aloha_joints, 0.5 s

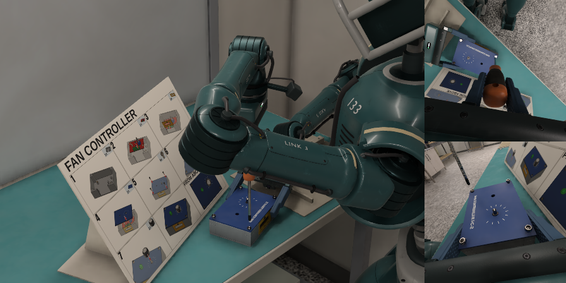R joints 34 59 -70 128 -101 20 -31, 333 -34 880, 22 89 -39, 97 -24 0, 100. L joints 115 30 -89 119 -63 92 -90, 317 67 1074, -1 1 -100, 1 100 1, 33. Torso joints 373. Base. Camera 42 1240 1783, 25 -83 -49, -96 -28 -2
[2.012, 0.516, -1.547, 2.083, -1.106, 1.604, -1.579, 0.30, 0.597, 1.029, -1.220, 2.239, -1.764, 0.341, -0.533, 0.91, 0.373, 0.000, 0.000, 0.000]

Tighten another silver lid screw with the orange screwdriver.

[2.156, 0.371, -1.711, 1.950, -1.027, 1.464, -0.503, 0.00, 0.595, 1.027, -1.220, 2.238, -1.770, 0.342, -0.528, 0.82, 0.373, 0.000, 0.000, 0.000]
